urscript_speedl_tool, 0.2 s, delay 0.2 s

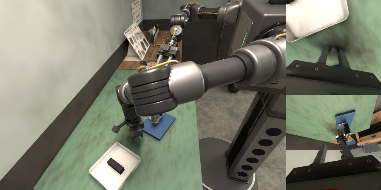R 80 404 769, -46 64 -62, 80 0 -60, 45. L -77 623 448, 0 100 0, -33 0 94, 31. Camera 640, -4 62 79, 100 7 0

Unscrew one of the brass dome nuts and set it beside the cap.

speedl(in_tool([0.000, 0.000, 0.000, 0.00, 0.00, 0.00]), a=5) # right
rq_move(150) # right
speedl(in_tool([0.000, 0.005, -0.029, 0.00, 0.00, 0.44]), a=5) # left
rq_move(184) # left
